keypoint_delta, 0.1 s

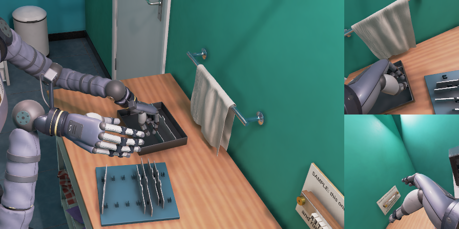R -48 691 858, 85 33 41, 51 -29 -81, 96, tips 15 -12 123, 21 106 124, 4 106 125, -13 107 122, -28 104 102. L 13 1118 1382, 18 97 -18, -88 8 -47, 1, tips 15 -35 124, 16 -59 126, 6 -43 74, -10 -40 66, -21 -39 60. Base. Camera 1227, 5 60 80, 100 -8 0

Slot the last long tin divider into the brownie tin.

R500500500 L500499445493502501502501503t500500500i500501500m500500499r500500500l500500500 B500500500
